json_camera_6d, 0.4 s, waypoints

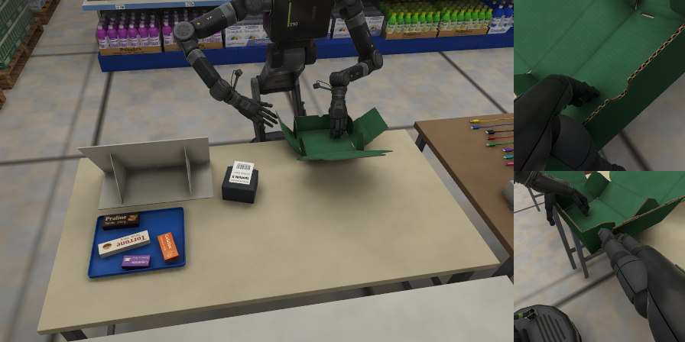R 13 -265 1651, 38 17 91, 78 47 -42, 29, tips 55 104 74, 25 142 98, 5 153 102, -18 145 97, -40 123 85. L 343 -195 1691, -2 74 67, 5 -67 74, 96, tips 16 8 123, 21 -104 125, 4 -107 125, -12 -107 122, -28 -105 102. Base. Camera 1843, 2 -71 -71
{"right": {"position": [0.013, -0.265, 1.651], "rotation": [0.498, -0.866, -0.043, 0.780, 0.469, -0.415], "gripper": 0.029, "thumb": [0.055, 0.104, 0.074], "index": [0.025, 0.142, 0.098], "middle": [0.005, 0.153, 0.102], "ring": [-0.018, 0.145, 0.097], "little": [-0.040, 0.123, 0.085]}, "left": {"position": [0.343, -0.195, 1.691], "rotation": [-0.999, -0.049, 0.022, 0.049, -0.672, 0.739], "gripper": 0.096, "thumb": [0.016, 0.008, 0.123], "index": [0.021, -0.104, 0.125], "middle": [0.004, -0.107, 0.125], "ring": [-0.012, -0.107, 0.122], "little": [-0.028, -0.105, 0.102]}, "base": [0.000, 0.000, 0.000]}

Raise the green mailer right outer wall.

{"right": {"position": [0.099, -0.273, 1.654], "rotation": [0.493, -0.869, -0.045, 0.781, 0.465, -0.418], "gripper": 0.029, "thumb": [0.055, 0.105, 0.074], "index": [0.027, 0.144, 0.097], "middle": [0.004, 0.154, 0.102], "ring": [-0.018, 0.145, 0.097], "little": [-0.040, 0.123, 0.085]}, "left": {"position": [0.343, -0.191, 1.703], "rotation": [-0.998, -0.053, 0.021, 0.053, -0.707, 0.706], "gripper": 0.083, "thumb": [0.015, 0.008, 0.123], "index": [0.021, -0.106, 0.125], "middle": [0.005, -0.093, 0.127], "ring": [-0.013, -0.107, 0.122], "little": [-0.028, -0.104, 0.103]}, "base": [0.000, 0.000, 0.000]}
